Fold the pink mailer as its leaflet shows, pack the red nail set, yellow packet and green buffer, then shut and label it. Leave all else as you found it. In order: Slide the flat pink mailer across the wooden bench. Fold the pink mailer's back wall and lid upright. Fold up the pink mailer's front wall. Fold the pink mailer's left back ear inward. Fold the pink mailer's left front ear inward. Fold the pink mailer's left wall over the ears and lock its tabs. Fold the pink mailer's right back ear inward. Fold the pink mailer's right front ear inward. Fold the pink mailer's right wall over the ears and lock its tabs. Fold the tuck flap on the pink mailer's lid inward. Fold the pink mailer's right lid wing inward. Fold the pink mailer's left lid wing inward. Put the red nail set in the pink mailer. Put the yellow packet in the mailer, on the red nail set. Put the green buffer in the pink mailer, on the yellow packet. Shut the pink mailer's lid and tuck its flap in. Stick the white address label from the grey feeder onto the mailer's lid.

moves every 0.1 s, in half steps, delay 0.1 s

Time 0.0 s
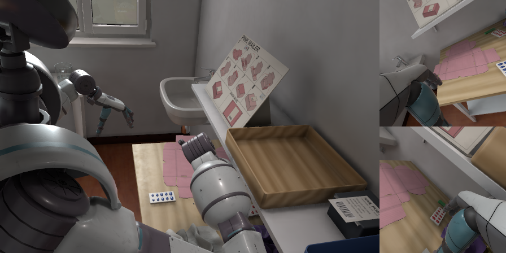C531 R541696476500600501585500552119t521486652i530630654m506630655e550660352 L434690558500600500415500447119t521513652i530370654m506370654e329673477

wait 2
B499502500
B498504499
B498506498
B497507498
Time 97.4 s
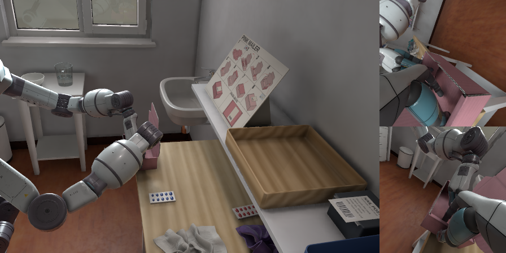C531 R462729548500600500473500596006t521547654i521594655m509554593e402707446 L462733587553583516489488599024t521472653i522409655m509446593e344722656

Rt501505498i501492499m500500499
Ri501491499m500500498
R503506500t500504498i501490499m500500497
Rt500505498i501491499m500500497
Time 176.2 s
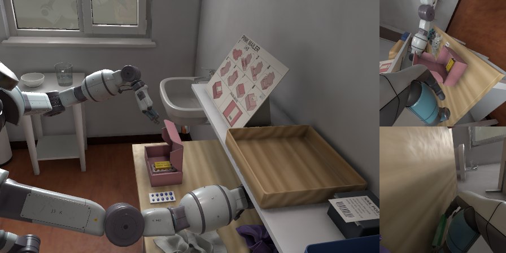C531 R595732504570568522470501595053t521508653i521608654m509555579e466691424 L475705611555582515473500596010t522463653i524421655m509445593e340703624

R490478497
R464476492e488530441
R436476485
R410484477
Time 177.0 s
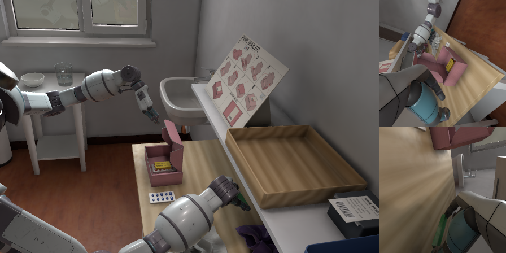C531 R566725497571568521470501596053t521508653i521608654m509555579e456708395 L475705611555582515473500596010t522463653i524421655m509445593e340703624

R367488492
R366482508501500502500
R368478521
R369474528501502502500
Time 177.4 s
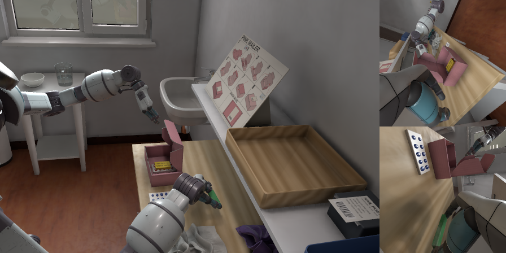C531 R534722496571567521471501596053t521508653i521608654m509555579e444717375 L475705611555582515473500596010t522463653i524421655m509445593e340703624

R370472530
R367472530500502503500
R369470528500504503500
R378474537
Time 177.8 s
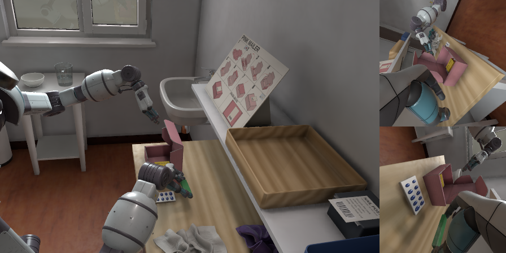C531 R506715502571568519474501596053t521508653i521608654m509555579e439722373 L475705611555582515473500596010t522463653i524421655m509445593e340703624

R396482551501502502500
R421490572
R447500592
R465506606
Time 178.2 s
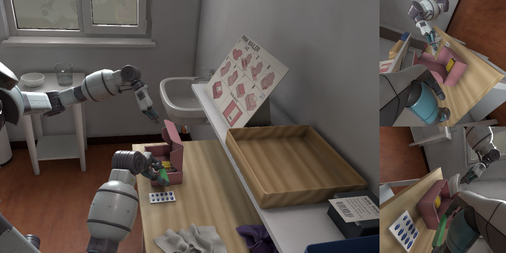C531 R488713516571568518475500597053t521508653i521608654m509555579e439727386 L475705611555582515473500596010t522463653i524421655m509445593e340703624

R470510610
R472510609
R472508609
R478506584
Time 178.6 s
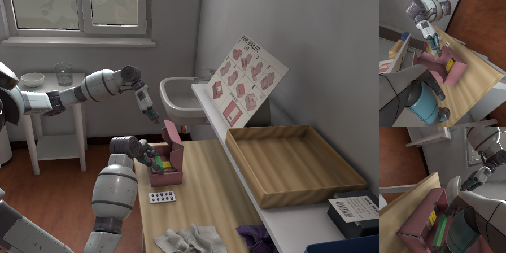C531 R482715540571569518475501597053t521508653i521608654m509555579e441730408 L475705611555582515473500596010t522463653i524421655m509445593e340703624

R488504541
hold
hold
hold
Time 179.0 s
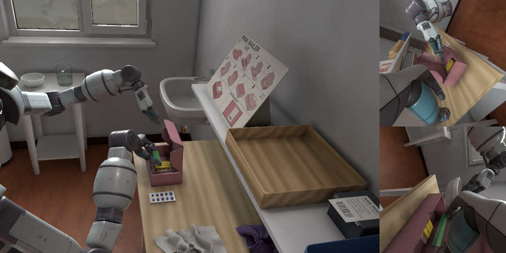C531 R480716545571568518475500597053t521508653i521608654m509555579e441730413 L475705611555582515473500596010t522463653i524421655m509445593e340703624

hold
R520504520
R536510535t499512500m500501499
R532522533
